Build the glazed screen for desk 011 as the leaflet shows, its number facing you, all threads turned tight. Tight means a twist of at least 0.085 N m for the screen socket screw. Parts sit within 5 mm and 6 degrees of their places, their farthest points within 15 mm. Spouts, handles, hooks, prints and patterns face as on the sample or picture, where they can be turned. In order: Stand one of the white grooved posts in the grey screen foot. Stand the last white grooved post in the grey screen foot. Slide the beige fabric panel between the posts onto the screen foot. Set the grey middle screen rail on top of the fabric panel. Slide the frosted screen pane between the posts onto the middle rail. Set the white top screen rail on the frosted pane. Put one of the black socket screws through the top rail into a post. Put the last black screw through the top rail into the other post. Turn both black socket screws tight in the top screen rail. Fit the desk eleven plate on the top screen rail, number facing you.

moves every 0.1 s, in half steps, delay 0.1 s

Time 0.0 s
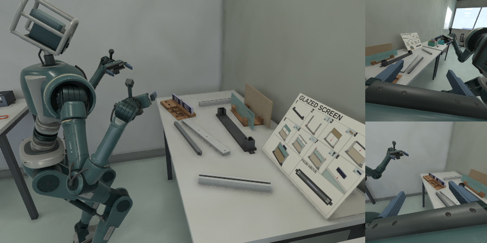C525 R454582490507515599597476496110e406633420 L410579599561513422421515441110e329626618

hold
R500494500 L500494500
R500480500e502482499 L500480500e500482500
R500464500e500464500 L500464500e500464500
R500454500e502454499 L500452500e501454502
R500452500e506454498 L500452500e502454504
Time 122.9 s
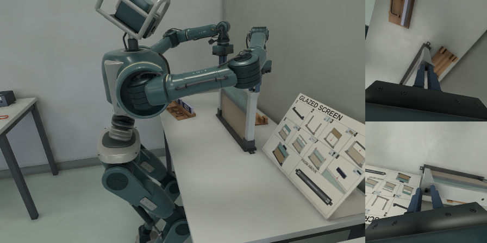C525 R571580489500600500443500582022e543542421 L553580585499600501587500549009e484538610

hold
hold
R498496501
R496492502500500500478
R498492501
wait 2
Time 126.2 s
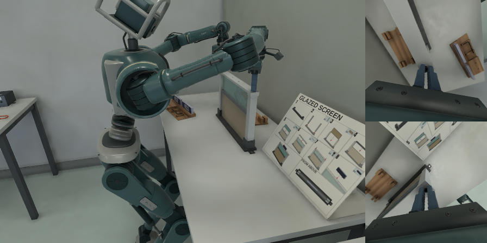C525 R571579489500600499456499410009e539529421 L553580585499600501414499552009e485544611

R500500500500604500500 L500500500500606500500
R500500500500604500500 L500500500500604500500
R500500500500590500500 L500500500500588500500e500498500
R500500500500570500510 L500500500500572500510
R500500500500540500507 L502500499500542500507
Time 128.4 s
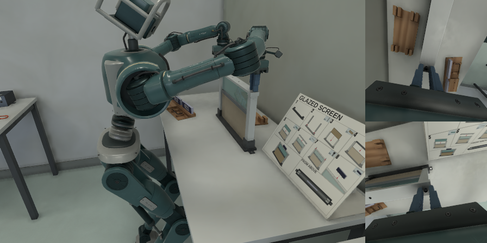C525 R571579489500600500521500402016e540533421 L553580586499600501401500485016e485543611

R500500500500394500500 L500500500500392500500
R502500499500394500500 L500500500499392498500e496490500
R501500502500392500500 L500500500499392498500
R500500500500392500500 L500500500500390500500
R500500500500392500500 L500500500498390501500
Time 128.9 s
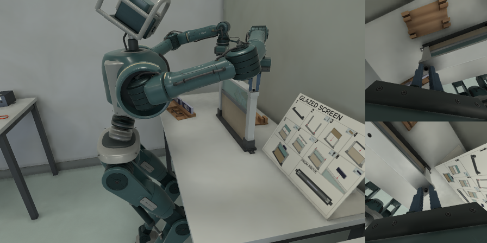C525 R571579489500600500597500476016e541536421 L553580586499600501470501405016e485541611

R500500500500392500500 L500500500500390500500
R500500500500392500500e502506499 L500500500500392500500
R500500500500392500500 L499500498500392500500
R500500500500392500500 L500500500499392498500
R500500500500392500500 L500500500499392498500e496490500
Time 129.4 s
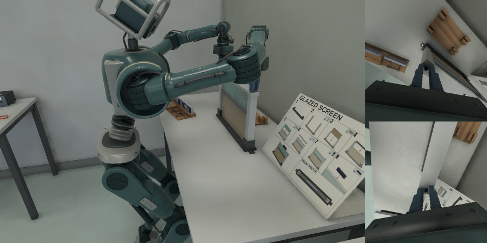C525 R571579489500600500572500569016e542538421 L553580585499600501566501425016e485540611

R500500500500392500500 L500500500500390500500
R500500500500394500500 L500500500500390500500
R500500500500394500500 L500500500500392500500
R500500500500394500500 L500500500500394500500
R500500500499408498500e499500498 L500500500500406500500
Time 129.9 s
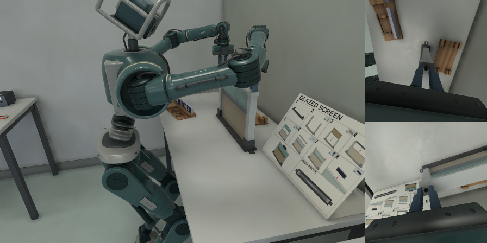C525 R571579489499600500481500598016e542541422 L553580586499600501599500516016e484539611

R500500500500428500500 L500500500500426500500
R500500500500458500500 L500500500498458501500
R500500500500484500500
R500500500 L500500500500498500500
R500500500500502500484 L500500500502500499484
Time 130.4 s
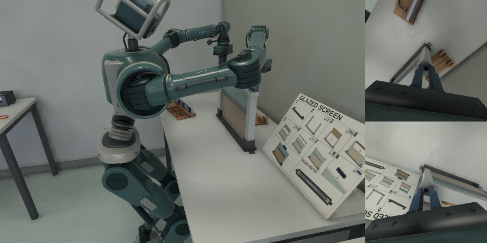C525 R571579489500600500432500573016e543542422 L553580585499600500575501566016e484538610

hold
hold
hold
hold
hold
R500500500500528500500 L500500500500530500500
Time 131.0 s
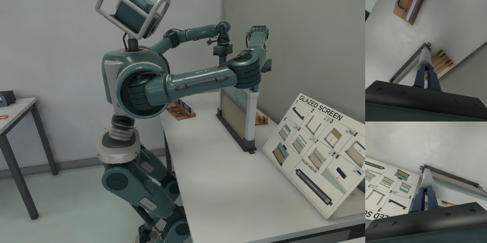C525 R571579489500600500433500574009e543542422 L553580586499600501575500566009e484538610

R500500500500560500500 L500500500500562500500e498498501
R500500500500584500500 L500500500500586500500
R500500500500600500500 L500500500500600500500
R500500500500606500500 L500500500500606500500
R500500500500608500500 L500500500500608500500
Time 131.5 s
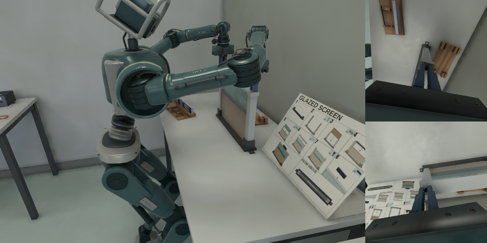C525 R571579489500600500485500599009e542541421 L553580586499600501599501512009e484539611

R500500500500606500500 L500500500500608500500
R500500500500606500500 L500500500501610502500e502502499
R500500500500608500500 L500500500501610502500
R500500500500608500500e495484498 L500500500500608500500
R500500500500608500500 L500500500500608500500
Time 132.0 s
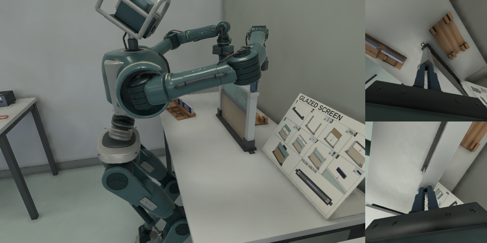C525 R571579489500600500575500566009e542539421 L553580586499600501562501422009e485540611

R500500500500608500500 L500500500500610500500e500500500
R500500500500608500500 L500500500500610500500
R500500500500608500500 L500500500502608499500
R500500500500608500500 L500500500502608499500
R500500500500608500500 L500500500501610502500
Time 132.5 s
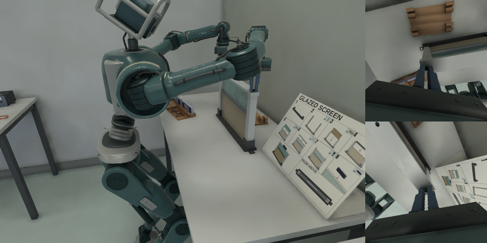C525 R571579489500600500596500472009e541535421 L553580586499600500466500406009e485542611

R500500500500606500500 L500500500501610502500
R500500500502606499500 L500500500502608499500e500498500
R500500500502608499500 L499500498502608499500
R500500500501608502500e494482500 L499500498500610500500
R500500500501608502500 L502500499500610500500
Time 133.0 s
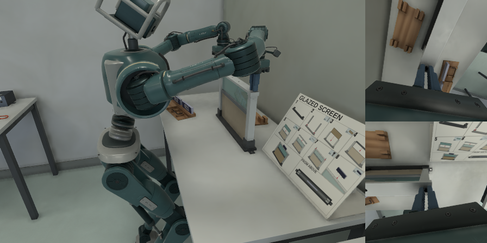C525 R571579489501600500537500407009e540532421 L553580586499600501405499470009e485543611

R500500500500608500500 L502500499500608500500
R500500500500608500500 L500500500500608500500
R500500500500608500500 L500500500500610500500
R500500500500608500500 L500500500500610500500e500500500
R500500500500604500500 L500500500500606500500
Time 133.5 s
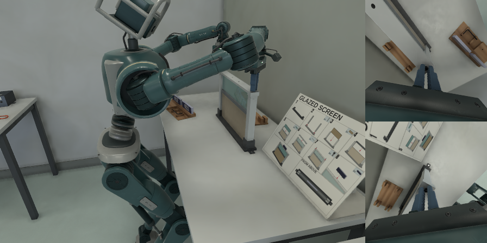C525 R571579489500600499441500419009e538528421 L553580586499600501424499565009e486544611

R500500500500592500500 L500500500500592500500
R500500500500574500510 L500498500500574500510
R500500500500542500507 L500498500500542500507
L500500500500514500500
hold
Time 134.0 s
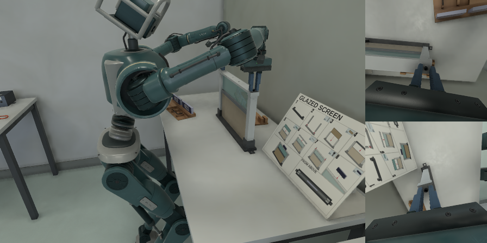C525 R571579489500600499401500490016e537525422 L553580586499600500499500600018e486545611

hold
hold
hold
R500500500500472500500 L500500500500472500500
R500500500500440500500 L500500500500440500500
R499500498500416500500e503508497 L500500500500414500500
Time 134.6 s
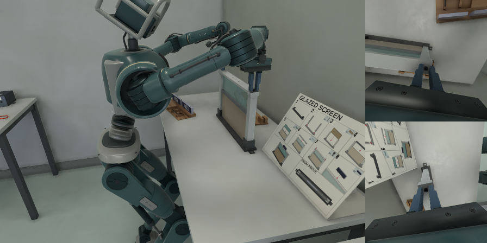C525 R571579489500600500403500476016e537526422 L553580586499600500485499599016e486545611

R500500500500400500500 L500500500500398500500e497490499
R500500500500394500500 L500500500500392500500
R500502500500392500500 L500500500500392500500
R502500499500392500500 L500500500499392498500
R500500500500392500500 L500500500499390498500
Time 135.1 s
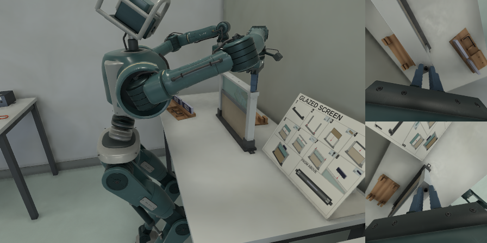C525 R571580489500600499462499407016e539529421 L553580585499600501411499545016e485544611

R500500500502394499500 L500500500500390500500
R500500500502392499500e503508497 L500500500500392500500e499490498
R500500500500392500500 L500500500500392500500
R498500501499392498500 L500500500500392500500
R500500500500392500500 L500500500499390498500
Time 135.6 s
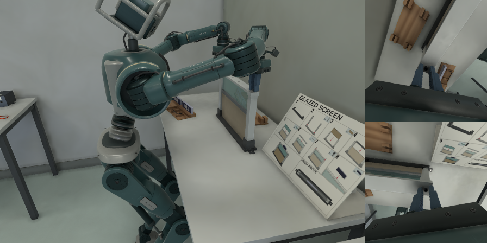C525 R571579489500600500558500419016e540533421 L553580585499600501415500448016e485542611

R502500499500394500500 L500500500499390498500
R500500500500392500500 L500500500500392500500
R498500501500392500500 L500500500500392500500e499490498
R500500500500392500500 L500500500500390500500
R500500500500392500500 L500500500499390498500
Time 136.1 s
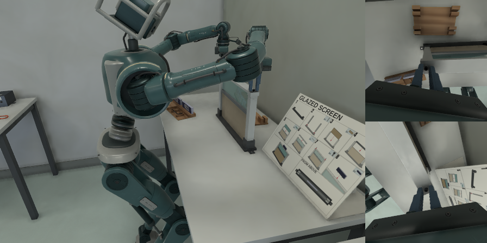C525 R571579489500600500600500506016e541537421 L553580585499600501500501400016e485541611

R501500502500392500500e500502500 L500500500499392498500
R501500502500392500500 L500500500498392501500
R500500500499392498500 L500500500498390501500
R500500500500392500500 L500500500500390500500e497490499
R500500500500392500500 L500500500500392500500
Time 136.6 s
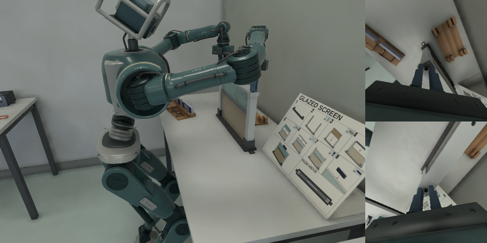C525 R571579489500600500557500582016e542539421 L553580586499600500580501439016e484541611

R500500500500394500500 L500500500500392500500
R500500500500392500500 L500500500500390500500
R500500500500394500500 L500500500500394500500
R500500500500408500500 L500500500500408500500
R500500500500428500500 L500500500500426500500e497490499
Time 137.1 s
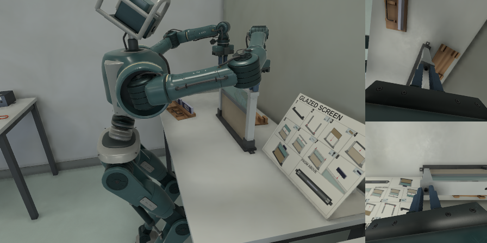C525 R571579489500600500454500589016e542541422 L553580586499600501590500543016e484539611

R500500500500458500500 L500500500500456500500
hold
hold
R500500500500500500484 L500500500500502500484
hold
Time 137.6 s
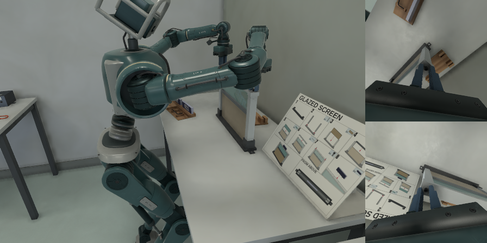C525 R571579489500600500432500573016e543542422 L553580586499600501575500566016e484538610

hold
hold
hold
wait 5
R500500500500530500500 L498500501500528500500
R500500500500562500500 L498500501500560500500
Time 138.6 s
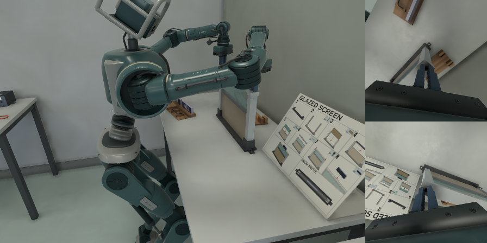C525 R571579489500600500434500575009e543542422 L553580586499600501577500563009e484538610

R500500500500584500500 L500500500500586500500
R500500500500600500500 L500500500500600500500
R500500500500606500500e497488497 L500500500500606500500
R500500500500608500500 L500500500500608500500
R500500500500608500500 L500500500500610500500
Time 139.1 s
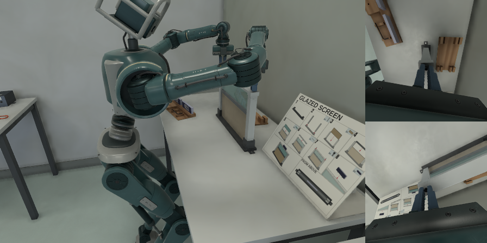C525 R571579489500600500514500599009e542540421 L553580586499600500598501482009e484540611

R500500500500608500500 L500500500500610500500e500500500
R500500500500608500500 L500500500501608502500
R500500500500608500500 L500500500502608499500
R500500500500608500500 L500500500500608500500
R500500500500606500500e495486498 L498500501500608500500
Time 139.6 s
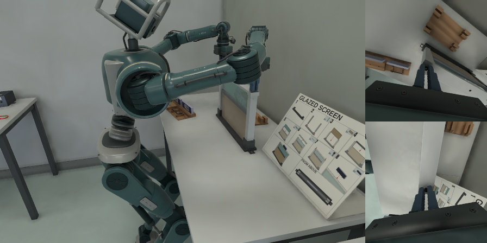C525 R571579489500600500592500540009e542538421 L553580586499600500536501407009e484541611

R500500500501606502500 L500500500502610499500
R500500500500608500500 L500500500503610501500e500500500
R500500500500608500500 L500500500501608502500
R500500500500608500500 L500500500500608500500
R500500500500608500500 L500500500500610500500
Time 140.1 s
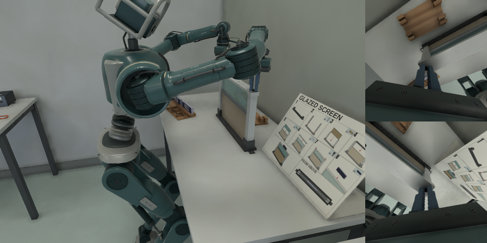C525 R571579489500600500583500444009e541535421 L553580586499600500440500420009e485542611

R500500500500608500500 L500500500502608499500
R500500500502608499500 L500500500502608499500e500500500
R500500500500608500500 L500500500500610500500
R500500500500608500500e494484500 L500500500500610500500
R500500500500608500500 L500500500502608499500
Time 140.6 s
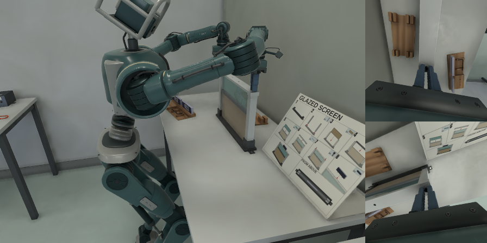C525 R571579489500600499497499400009e540532421 L553580586499600500400499510009e485543611

R500500500500608500500 L500500500502608499500
R500500500500608500500 L500500500500608500500
R500502500500608500500 L500500500500610500500e500498500
R500502500500604500500 L500500500500606500500
R500502500500592500500e492482501 L500500500500592500500
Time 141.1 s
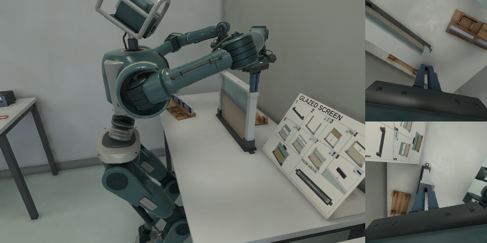C525 R571579489500600499414500449009e538528422 L553580586499600500456499590009e485544611

R500502500500574500510 L500500500500574500510
R500500500500542500507 L500500500502544499507
R500500500
hold
hold
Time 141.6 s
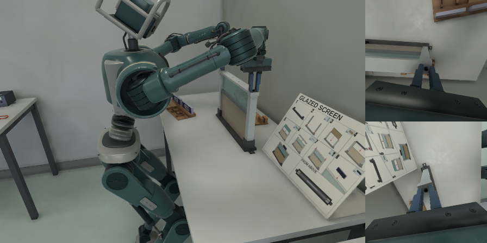C525 R571580489500600500400500491016e537525422 L553580586500600501499499600016e485545611

hold
R500500500500470500500 L500500500498470501500
R500500500500440500500 L500500500498438501500
R500500500500416500500 L500500500500414500500
R500500500500400500500 L500500500500400500500
R500500500500394500500 L500500500500394500500e499490498
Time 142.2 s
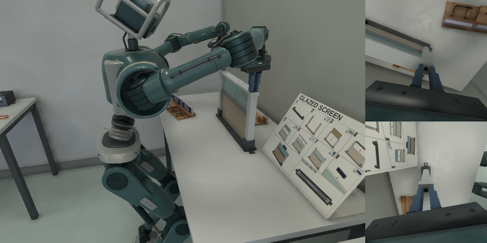C525 R571580489500600500411500454016e538527422 L553580586499600501461499592016e485545611

R500500500500392500500 L500500500500392500500
R500500500500392500500 L500500500500390500500
R502498499502392499500e503508497 L500500500499390498500
R500500500500392500500 L500500500499392498500
R500500500499392498500 L500500500500392500500
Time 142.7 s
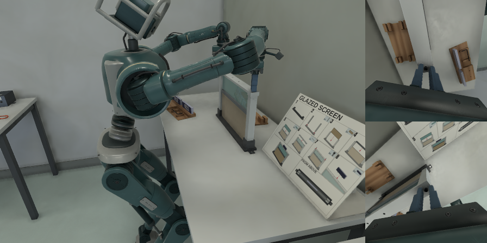C525 R571579489500600500491500400016e539531421 L553580586499600501401499515016e485543611

R500500500500392500500 L500500500498390501500
R500500500500392500500 L500500500500390500500e497488499
R500500500500392500500 L500500500500392500500
R500500500500392500500 L500500500499392498500
R500502500500392500500 L500500500499392498500
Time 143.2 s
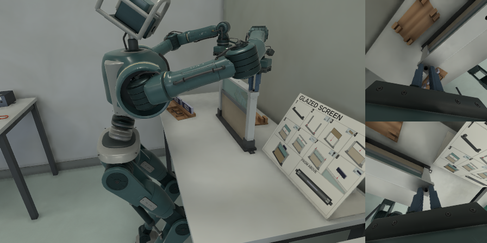C525 R571579489500600500573500432016e541535421 L553580586499600501428500431016e485542611

R500500500500394500500 L500500500500392500500
R498500501500392500500 L500500500500390500500
R500500500500392500500e502506499 L500500500500390500500
R500500500500392500500 L500500500500392500500
R500500500500392500500 L500500500500392500500
